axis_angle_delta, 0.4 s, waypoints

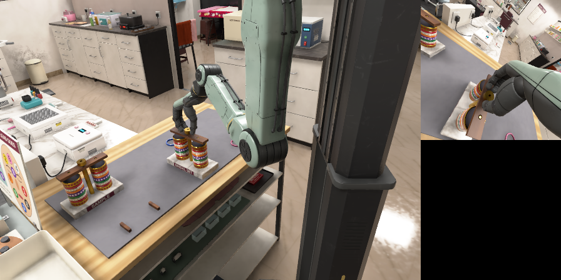R 346 -358 180, -1 -1 -100, 78 -63 0, 33, tips 19 30 149, 31 82 150, 8 81 150, -13 48 79. Base. Camera 120 630 723, 12 -85 -51, -99 -10 -7

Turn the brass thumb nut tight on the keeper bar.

position: 0.0 0.0 -0.1; rotation: 0.01 0.00 1.00 32.4; gripper: 3.2; thumb: 0.0 0.0 0.0; index: 0.0 0.0 0.0; middle: 0.0 0.0 0.0; ring: 0.0 0.0 0.0
